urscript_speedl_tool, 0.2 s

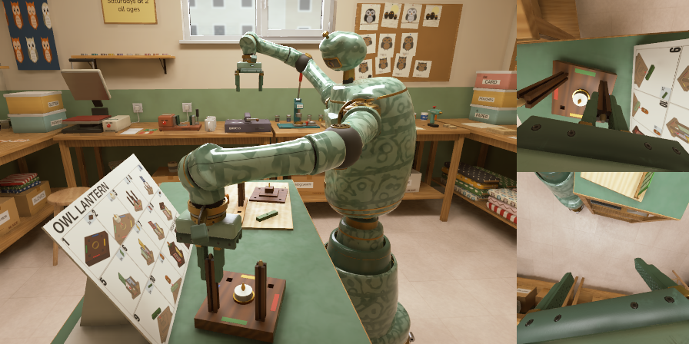R -43 86 1542, -1 100 -2, -88 -2 -48, 110. L -90 370 505, 0 100 0, -97 0 23, 17. Base. Camera 481, 0 31 95, 100 0 0

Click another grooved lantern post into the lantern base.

speedl(in_tool([0.000, 0.000, 0.000, 0.00, 0.00, 0.00]), a=5) # right
rq_move(0) # right
speedl(in_tool([0.000, 0.001, -0.022, 0.00, 0.00, 0.00]), a=5) # left
rq_move(254) # left
set_base([0.000, 0.000, 0.00])
